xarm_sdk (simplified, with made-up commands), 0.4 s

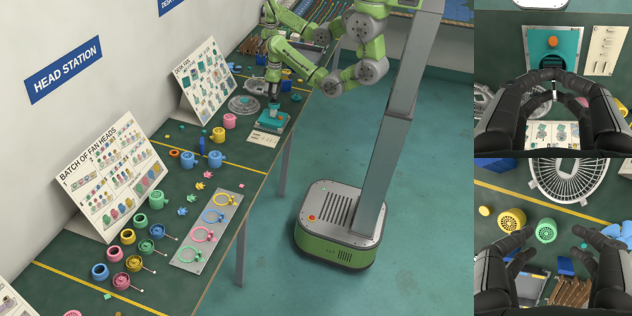R 598 -294 151, 0 0 -100, 95 33 0, 53, tips 18 -35 147, 18 35 147, -18 34 147, -18 -35 147. L 440 99 149, 0 0 -100, -1 100 0, 0, tips 18 6 143, 18 -4 142, -18 -5 143, -18 5 143. Base. Camera -54 1752 1197, 28 -71 -64, -92 -39 3
right.set_servo_cartesian([598.5, -293.7, 150.9, -179.9, -0.1, 109.0])
right.set_gripper_position(360)
right.move_thumb(18.2, -34.5, 146.8)
right.move_index(18.4, 34.9, 146.8)
right.move_middle(-18.4, 34.5, 146.5)
right.move_ring(-18.4, -34.6, 146.9)
left.set_servo_cartesian([439.5, 99.3, 148.8, 179.9, 0.0, -179.3])
left.set_gripper_position(0)
left.move_thumb(18.4, 5.8, 143.0)
left.move_index(18.4, -4.3, 142.1)
left.move_middle(-18.4, -4.9, 142.8)
left.move_ring(-18.4, 5.0, 142.5)
base.move(0.0, 0.0, 0.0)

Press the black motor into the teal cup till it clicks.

right.set_servo_cartesian([598.2, -293.8, 151.2, -179.9, -0.1, 109.0])
right.set_gripper_position(359)
right.move_thumb(18.2, -34.8, 146.8)
right.move_index(18.4, 34.5, 147.1)
right.move_middle(-18.4, 34.8, 146.6)
right.move_ring(-18.4, -35.0, 146.9)
left.set_servo_cartesian([439.9, 99.6, 134.3, 179.9, 0.0, -179.3])
left.move_thumb(18.4, 7.0, 145.0)
left.move_index(18.4, -4.3, 143.2)
left.move_middle(-18.4, -3.8, 142.8)
left.move_ring(-18.4, 4.1, 143.5)
base.move(0.0, 0.2, 0.0)
